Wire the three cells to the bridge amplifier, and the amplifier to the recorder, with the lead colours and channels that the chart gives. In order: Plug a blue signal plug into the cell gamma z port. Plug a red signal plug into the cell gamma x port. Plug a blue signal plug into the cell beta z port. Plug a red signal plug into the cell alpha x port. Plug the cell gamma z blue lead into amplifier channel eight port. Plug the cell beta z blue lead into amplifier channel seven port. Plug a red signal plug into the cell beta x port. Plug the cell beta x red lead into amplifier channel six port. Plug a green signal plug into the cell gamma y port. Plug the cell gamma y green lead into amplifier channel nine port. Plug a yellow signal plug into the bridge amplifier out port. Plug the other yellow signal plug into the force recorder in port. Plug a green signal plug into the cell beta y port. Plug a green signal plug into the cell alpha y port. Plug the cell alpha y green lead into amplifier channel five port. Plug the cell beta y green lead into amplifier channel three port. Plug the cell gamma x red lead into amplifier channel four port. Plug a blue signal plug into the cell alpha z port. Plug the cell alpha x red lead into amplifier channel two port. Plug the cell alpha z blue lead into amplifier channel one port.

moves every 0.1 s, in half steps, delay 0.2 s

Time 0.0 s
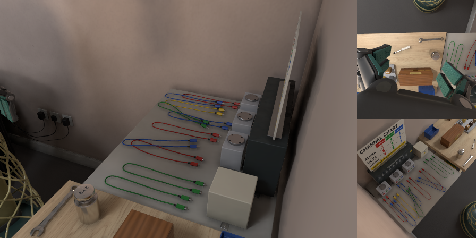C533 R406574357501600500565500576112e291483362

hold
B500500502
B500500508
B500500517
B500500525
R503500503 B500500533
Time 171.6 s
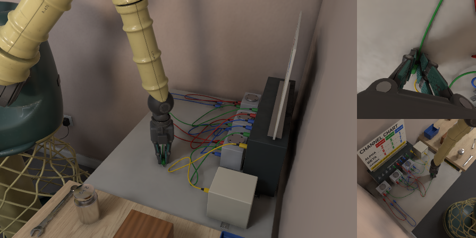C533 R487671451501600500600499508013e453499442

hold
R500482500e487488488
R500458500e467472480
R503430503e445454476
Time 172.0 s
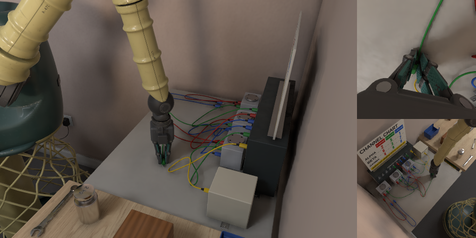C533 R487671451501600500600499508013e453499442

R507412508e431446472
R521410519498498501500e437452475
R538422528498494501500
R547446536500482500500
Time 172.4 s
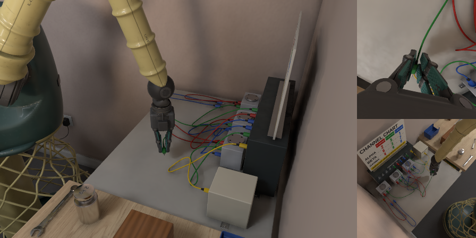C533 R489653453501600499600499509013e439487436

R549466539501470502500
R563476549501464502500
R578480557500464500500e535526491
R584480565500464500500
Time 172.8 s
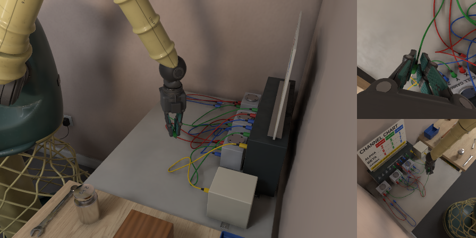C533 R500644461501600500596500528013e438487434

R586478566502462499500
R583478566502462499500
R583480566502464499500e544538502
R584480565502464499500e547542502
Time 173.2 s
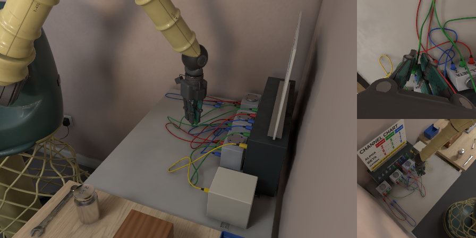C533 R516640473500600499587500550013e445492433

R584480565502464499500e546542508
R584478565502464499500e547544515
R584478565502464499500e545548519
R584478565502464499500e546550523
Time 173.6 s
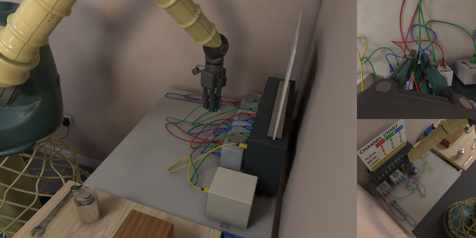C533 R535635486500600500570500571013e455501435

R580480560500464497500e543550526
R569486546500466497500
R557496533502470499500
R567508519502482499500
